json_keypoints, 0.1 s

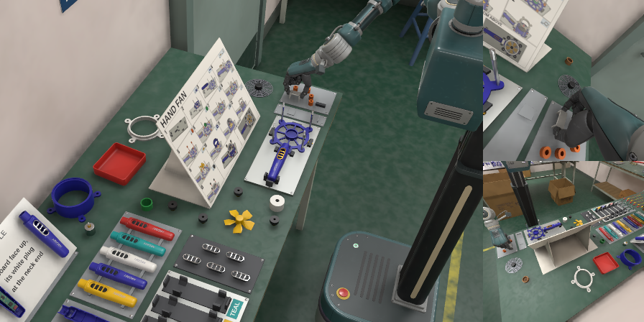R 467 -233 781, -1 6 -100, 100 -5 -1, 19, tips 15 23 124, 16 69 125, 6 45 63, -10 43 56, -22 42 51. Base. Camera 194 1232 1963, 20 -67 -72, -94 -34 5
{"arm": {"points": [467.7, -240.6, 901.1, 447.9, -232.4, 781.5, 486.4, -234.5, 781.2], "thumb": [15.3, 23.2, 124.0], "index": [15.6, 68.7, 125.2], "middle": [6.5, 44.9, 62.8], "ring": [-9.8, 42.9, 56.1], "little": [-21.9, 42.0, 50.7]}, "base": [0.0, 0.0, 0.000]}

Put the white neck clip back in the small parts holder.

{"arm": {"points": [467.7, -240.6, 897.7, 455.6, -232.4, 778.0, 478.6, -234.1, 777.8], "thumb": [16.1, 40.1, 120.0], "index": [17.0, 53.0, 120.7], "middle": [6.5, 44.9, 62.7], "ring": [-10.0, 42.7, 56.1], "little": [-21.4, 41.6, 50.9]}, "base": [0.1, -0.1, 0.000]}
